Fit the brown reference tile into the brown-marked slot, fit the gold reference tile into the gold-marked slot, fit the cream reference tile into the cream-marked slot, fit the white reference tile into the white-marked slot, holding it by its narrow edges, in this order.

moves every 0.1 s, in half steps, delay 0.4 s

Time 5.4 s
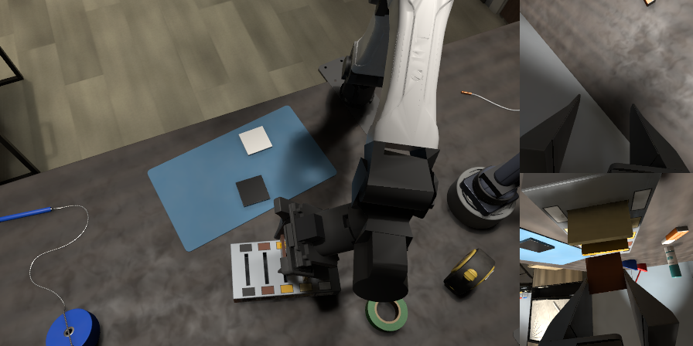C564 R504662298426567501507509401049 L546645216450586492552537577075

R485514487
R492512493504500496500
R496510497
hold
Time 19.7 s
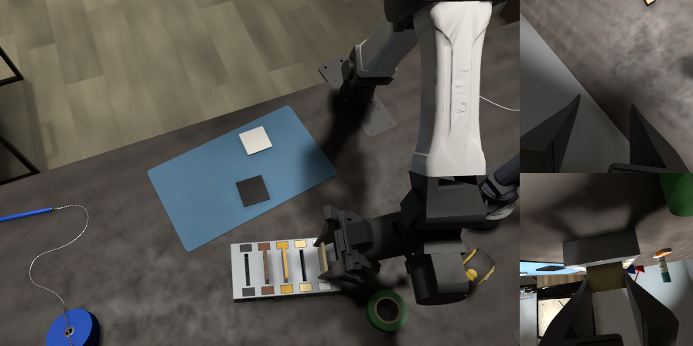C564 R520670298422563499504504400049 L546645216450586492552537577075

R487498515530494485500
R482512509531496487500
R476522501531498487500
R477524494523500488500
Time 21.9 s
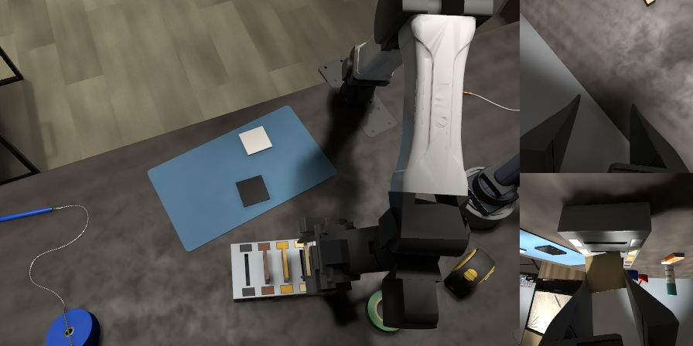C564 R513666297427568512505523403049 L546645216450586492552537577075

R500502469497498517500
R503512470494496523500
R500522469487496524500
R501516466475498521500
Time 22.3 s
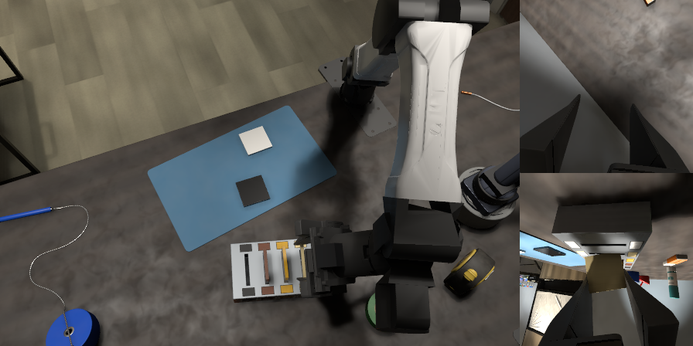C564 R512668297428568514504524403049 L546645216450586492552537577075

R499510467461498515500
R497512470452500506500
R491518478447504497500
R492528484450504493500
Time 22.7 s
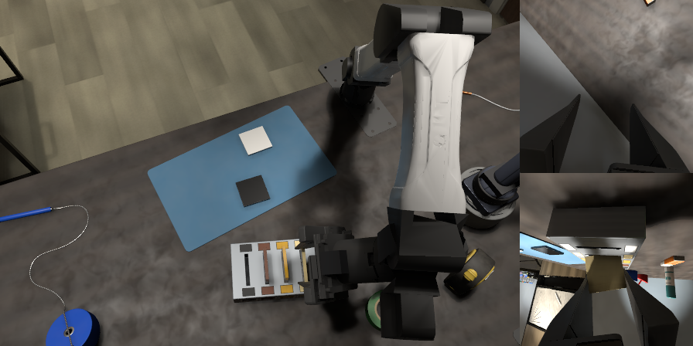C564 R513668296424564513505526403049 L546645216450586492552537577075

R493534490460502491500
R495534498471502492500
R496528504483502493500
R496518506
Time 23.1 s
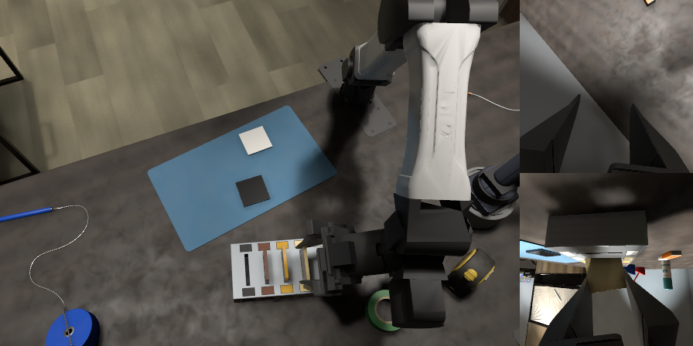C564 R513670297421561505505514401049 L546645216450586492552537577075

R496512506497500495500
hold
hold
R498512505499500494523
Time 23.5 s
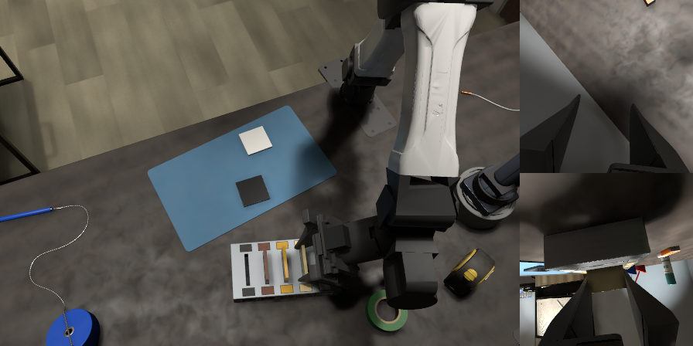C564 R512673297422562498504502400049 L546645216450586492552537577075

hold
hold
hold
R499504503500500496500
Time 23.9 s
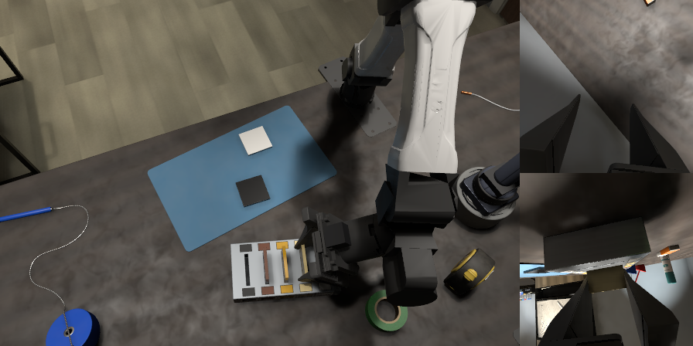C564 R512673297422562498504502400057 L546645216450586492552537577075

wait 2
R497480504
R498458505
R501434511500504491500
R504412513495508485500
R509404518481516471500
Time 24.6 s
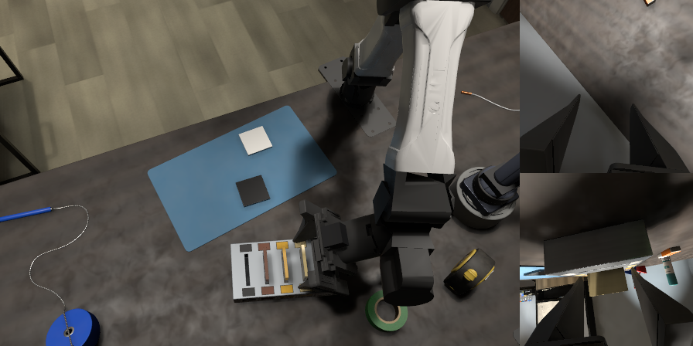C564 R512674297422563498504501400072 L546645216450586492552537577075

R511414532468524458500
R514446564465534442500
R516476592464542426500
R518494609465544419500
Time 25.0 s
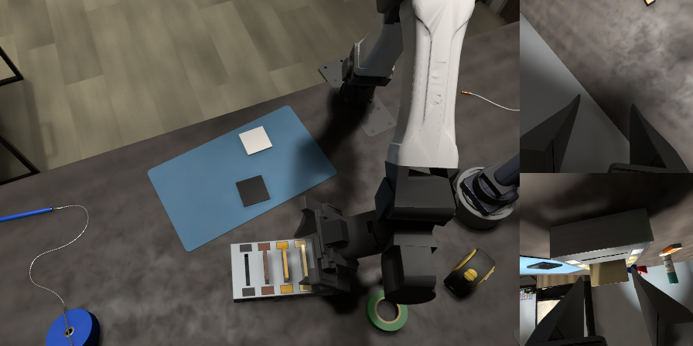C564 R512667298425566499503502400072 L546645216450586492552537577075

R521502615467544416500
R524494604466538417500
R525482590460534419500
R519478584454534420500
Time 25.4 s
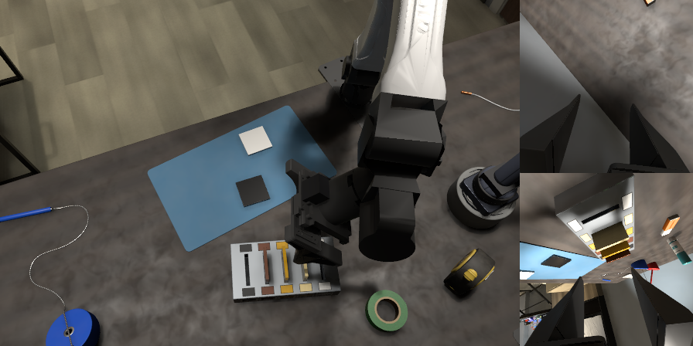C564 R510659308442581497484485402072 L546645216450586492552537577075

R515484584450532422500
R509504582450532422500
R507522581450532422500
R507528577451532424500
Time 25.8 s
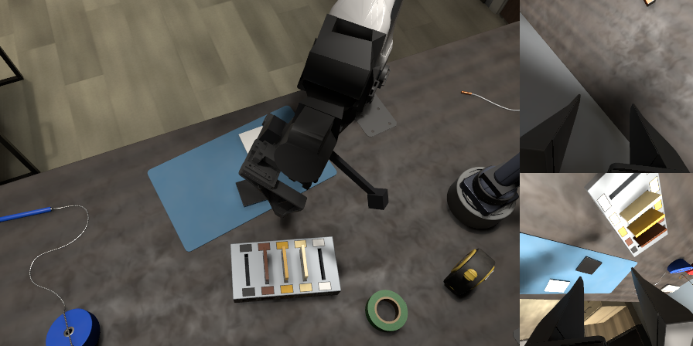C564 R508657323470595492456479412072 L546645216450586492552537577075

R504526576449532425500
R500522576449536427500
R492520578448538430500
R474518578451538442500
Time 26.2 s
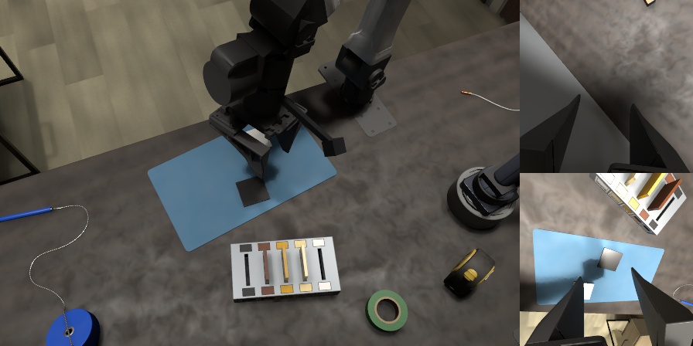C564 R504659337497597477431481430072 L546645216450586492552537577075

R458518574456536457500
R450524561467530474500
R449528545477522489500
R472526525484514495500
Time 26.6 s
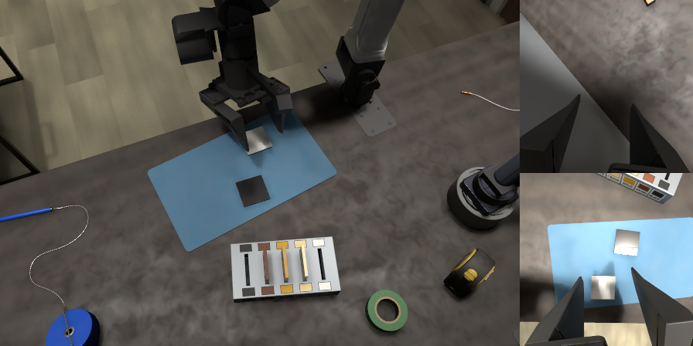C564 R499664351518588457413495452072 L546645216450586492552537577075

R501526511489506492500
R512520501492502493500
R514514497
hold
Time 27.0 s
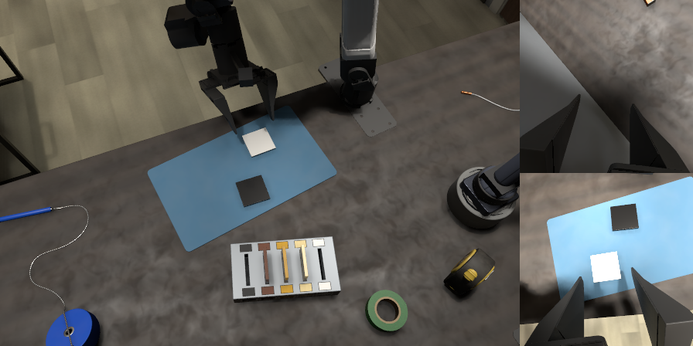C564 R494669360523580444406503466072 L546645216450586492552537577075

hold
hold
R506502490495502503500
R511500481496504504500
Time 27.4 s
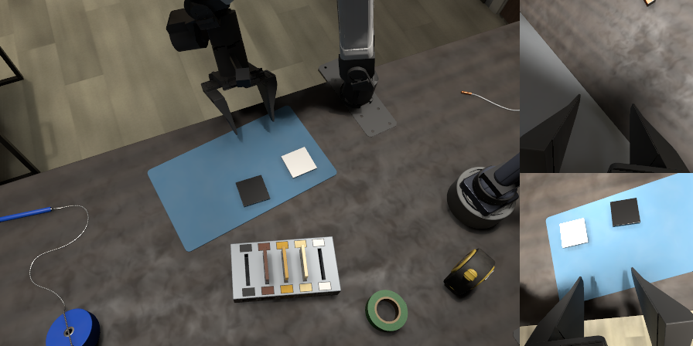C564 R496671360525578443406506466072 L546645216450586492552537577075

R519502471
R526500463496504506500
R535500454
R545502451496504506500
R553504449497504504500
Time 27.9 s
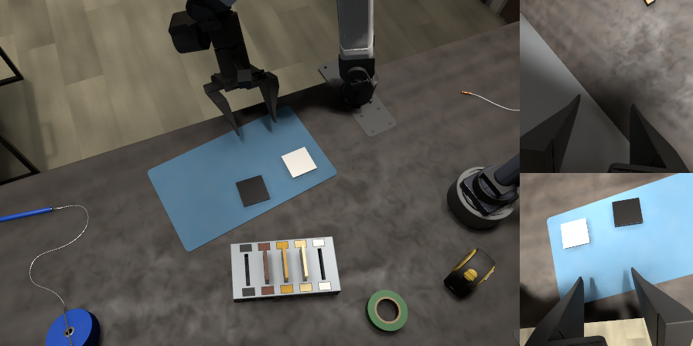C564 R497672359526578443406506466072 L546645216450586492552537577075

R554506451496504502500
R549506454496504502500
R544508458496502502500
R537512466495500503500
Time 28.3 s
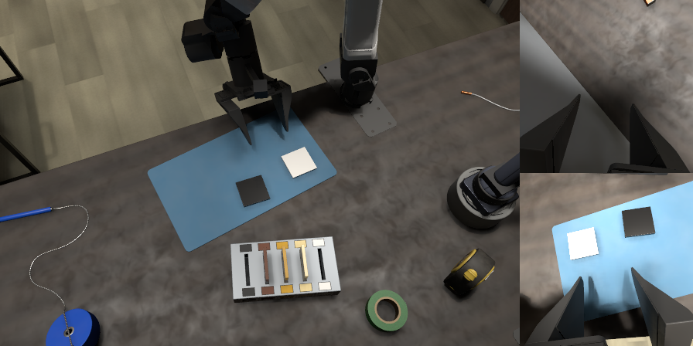C564 R505673354525578443406505465072 L546645216450586492552537577075

R529516472
R522520482496500500500
R519522488497500495500
R513518491496500493500
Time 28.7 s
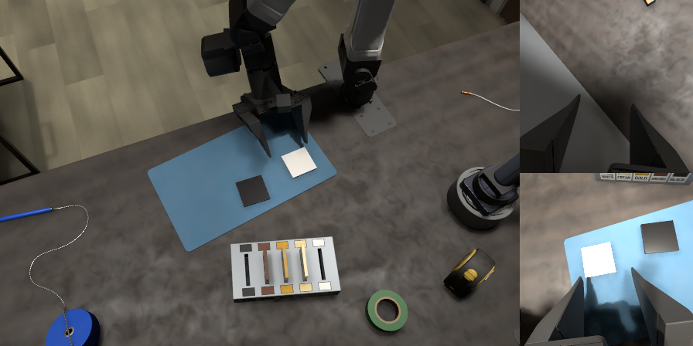C564 R513675349527578444407506464072 L546645216450586492552537577075

R509514491
R510514493498500492500
hold
hold
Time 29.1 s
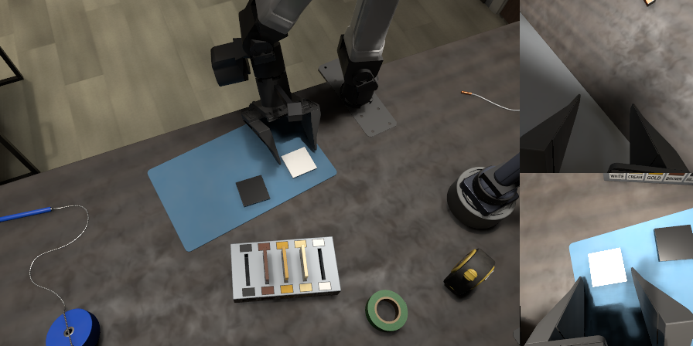C564 R516677347528578444407506463072 L546645216450586492552537577075

R510514497
hold
hold
R510514497503500496468
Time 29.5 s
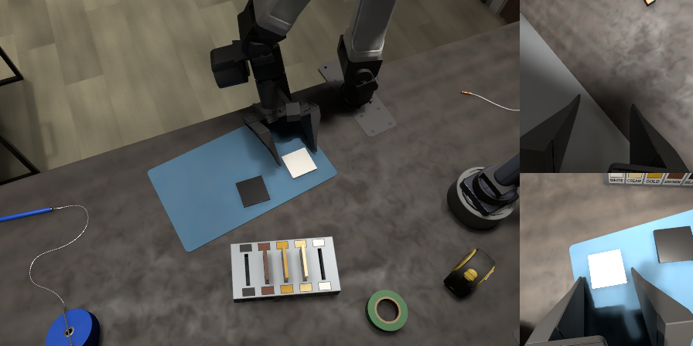C564 R516677347529576442407507463072 L546645216450586492552537577075

hold
R511514499
hold
hold
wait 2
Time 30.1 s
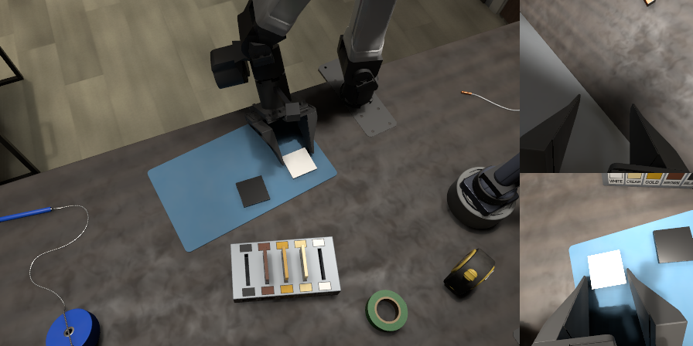C564 R516677346529576442407507464049 L546645216450586492552537577075

hold
R506492504504496500500
R501472506508494503500
R499460503518492509500
R496450497529488517500
R493454481541478533500
R494464470552470546500
R498472461558464554500
R499474458561458561500
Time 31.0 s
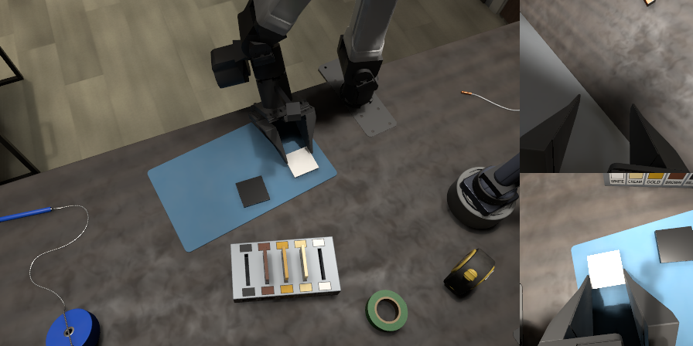C564 R516675347529578444408507462049 L546645216450586492552537577075

R497478457565456564500
R495482458565454564500
R493478459566452566500
R491476460565452568500
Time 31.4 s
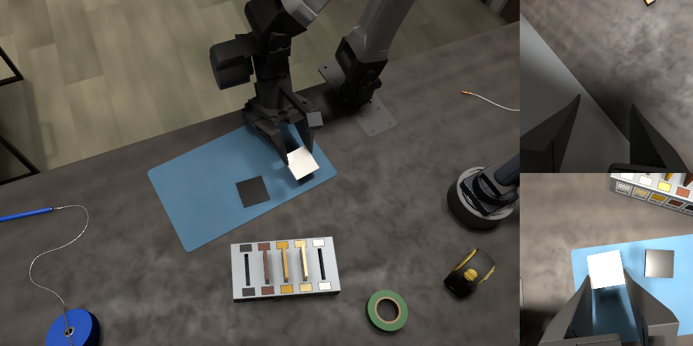C564 R517669341519591464417495445049 L546645216450586492552537577075

R491472460563450569500
R488464457560448571500
R486458458558446572500
R485456456557442570500
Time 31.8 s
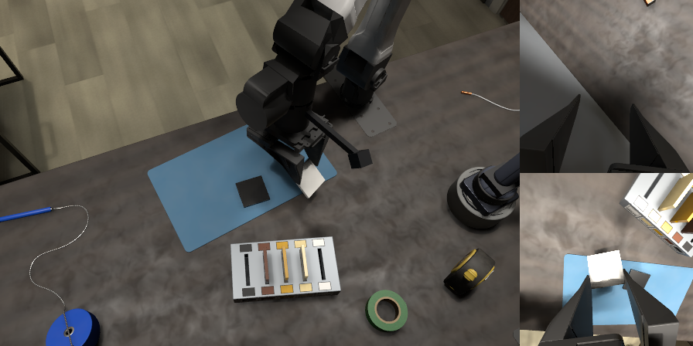C564 R520665331497599489439489421049 L546645216450586492552537577075

R485452452557442570500
R487448446555440571500
R491450436551442566500
R497458426543446561500
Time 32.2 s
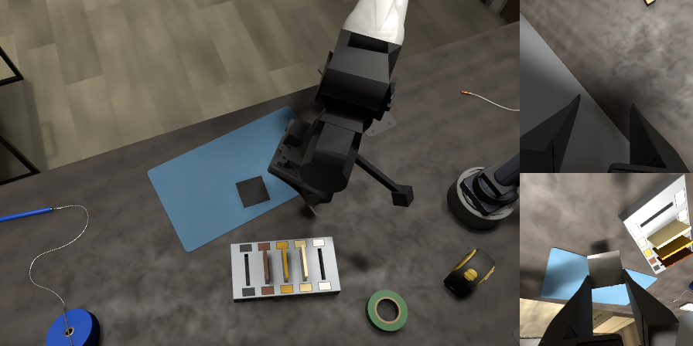C564 R521661321468594506467495406049 L546645216450586492552537577075

R500482424533456548500
R505510424519468535500
R503532434509482522500
R500544442500492513500
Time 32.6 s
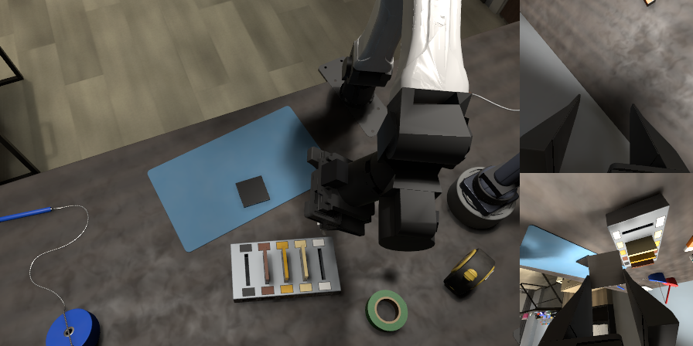C564 R523656310440580511493509401049 L546645216450586492552537577075

R489542454495500509500
R481532465496504506500
R478520473
R480510478496504506500
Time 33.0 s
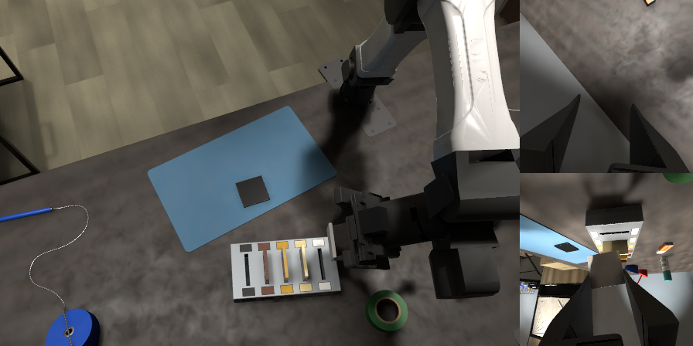C564 R525657301428569509506519402049 L546645216450586492552537577075

R482504482
hold
hold
R485500487
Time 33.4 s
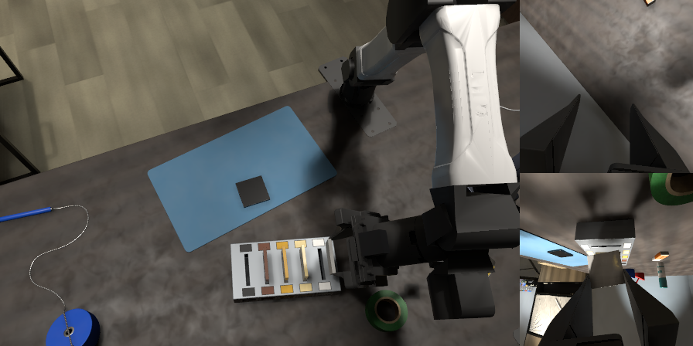C564 R524663297428569510505520402049 L546645216450586492552537577075

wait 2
R488518504505502502500
R492532515511502499500
R491538522514502497500
R490542525515502499500
R492540524515502499500
R492534515513502498500
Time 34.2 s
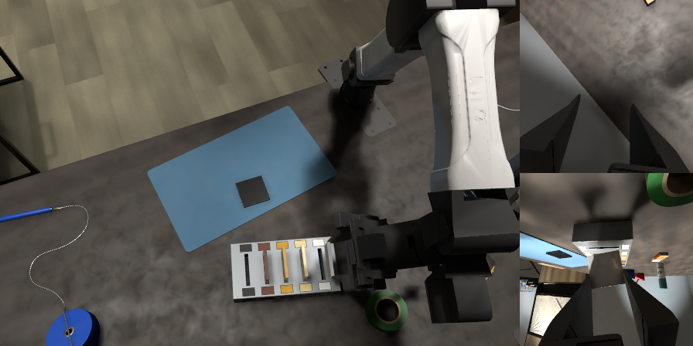C564 R524663297428569510505519402049 L546645216450586492552537577075

R491524500505504497500
R488518486501504497500
R484516481499506498500
R483516479
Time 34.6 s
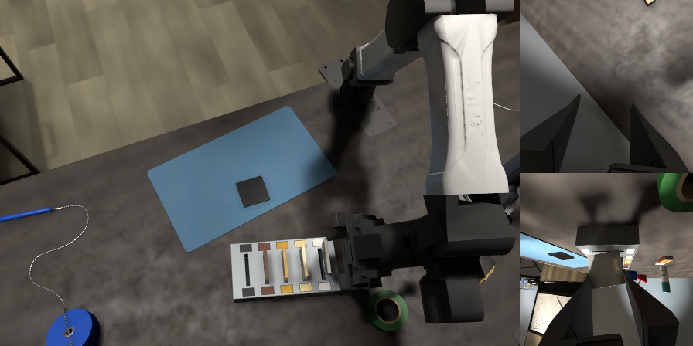C564 R523665299428568512504522403049 L546645216450586492552537577075

R486516480
R493516481500502500500
R497508479500498509500
R500504478500496518500
R503514483502494521500
R501524488501494524500
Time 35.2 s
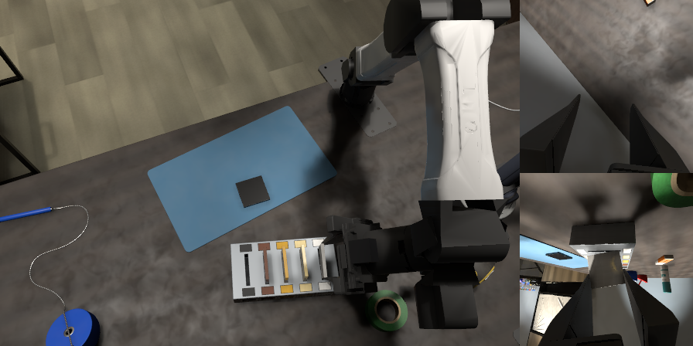C564 R522666297429569514502522402049 L546645216450586492552537577075

R501520479484496521500
R501514470465498515500
R500520473455500504500
R497524479448504494500
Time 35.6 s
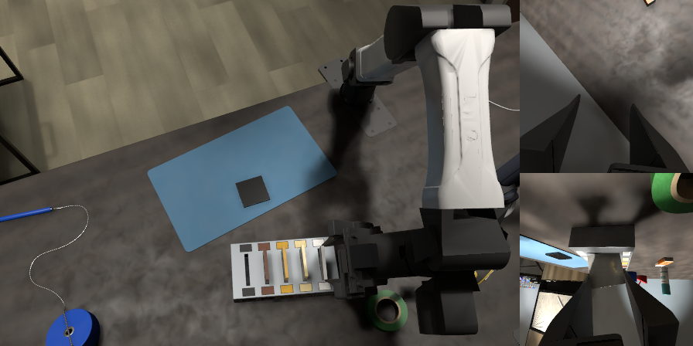C564 R523666297426566514504524403049 L546645216450586492552537577075

R498532487450504489500
R498538496459504489500
R499538503473504491500
R497528508485502492500
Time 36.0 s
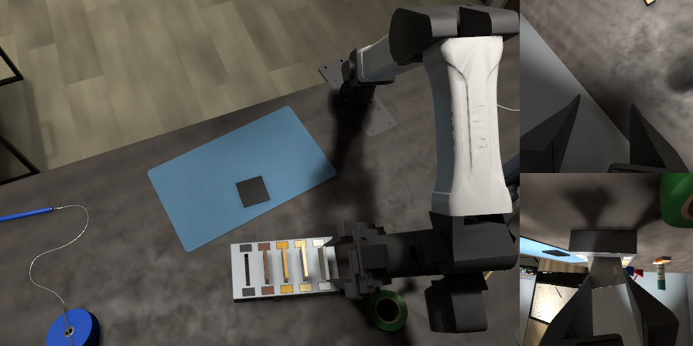C564 R523668297421561508505520402049 L546645216450586492552537577075

R500520509494502492500
R500516509
R500514509
hold
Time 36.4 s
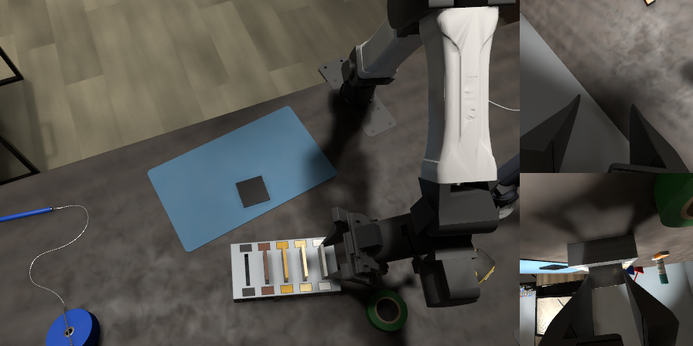C564 R522671298422563499504504400049 L546645216450586492552537577075

hold
R500514509501502493523
hold
hold
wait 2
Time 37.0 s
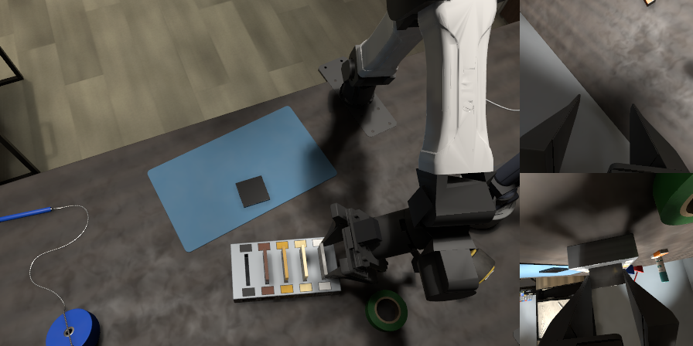C564 R522672298422563498504502400049 L546645216450586492552537577075

hold
R499480507
R501452511503500496500
R508422521
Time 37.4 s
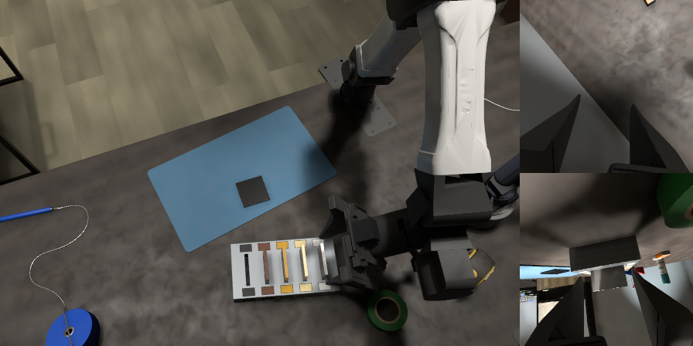C564 R523672299423564498504502400072 L546645216450586492552537577075

R518394531503500496500
R523370547498502496500
R528366571
R531384599503502496500
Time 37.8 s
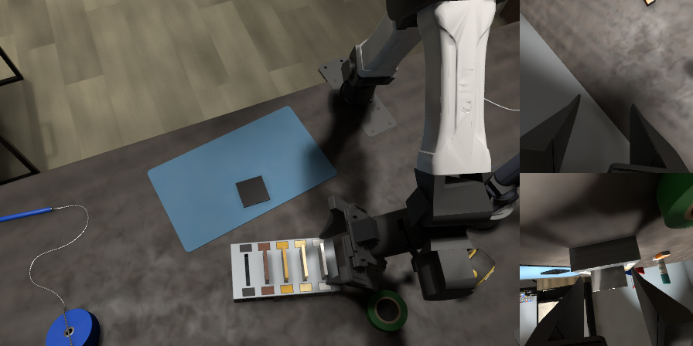C564 R522672300423564499504504400072 L546645216450586492552537577075

R529410613507502496500
R523436596505502497500
R519464571503502496500
R514488547503500496500
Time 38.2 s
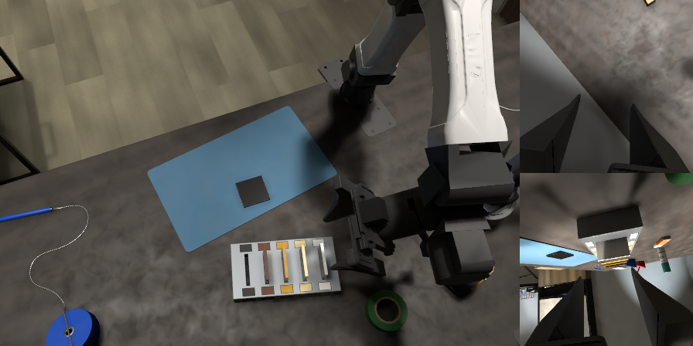C564 R524657304423564499504503400072 L546645216450586492552537577075

hold
hold
R510502511
hold
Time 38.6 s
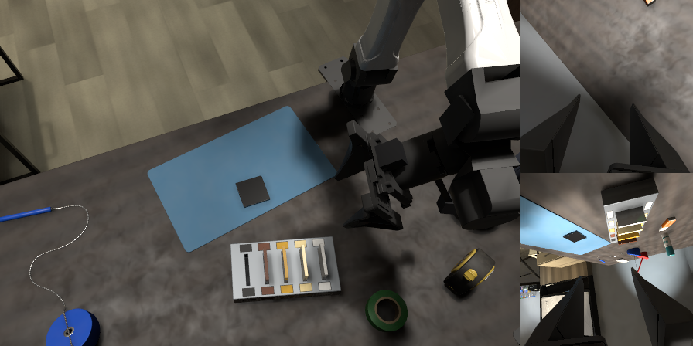C564 R526646315423564498504503400072 L546645216450586492552537577075

hold
hold
hold
hold
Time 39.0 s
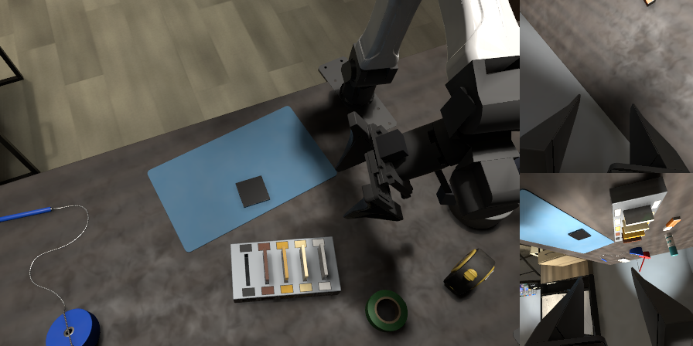C564 R527646317423564499504504400072 L546645216450586492552537577075

hold
hold
hold
hold
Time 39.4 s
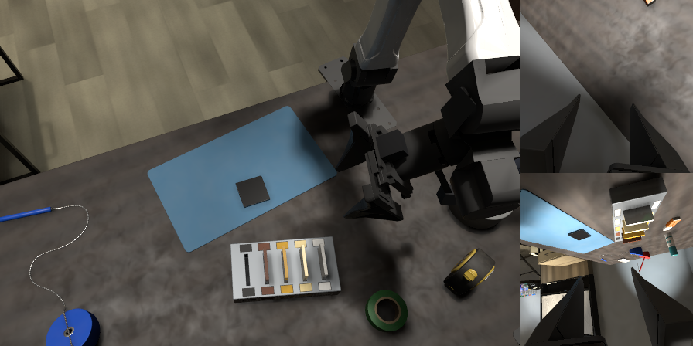C564 R527646317423564499505504400072 L546645216450586492552537577075

hold
hold
hold
hold
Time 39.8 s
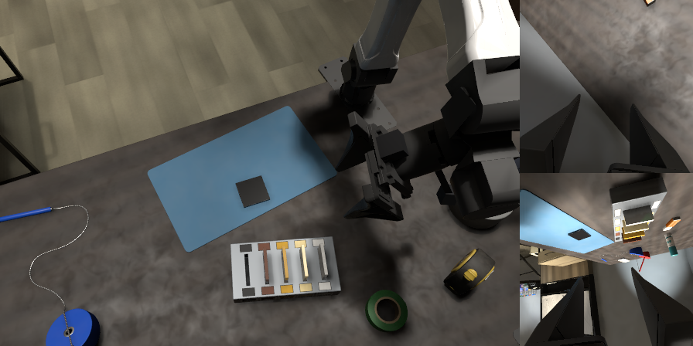C564 R527646317423564499505504400072 L546645216450586492552537577075

done
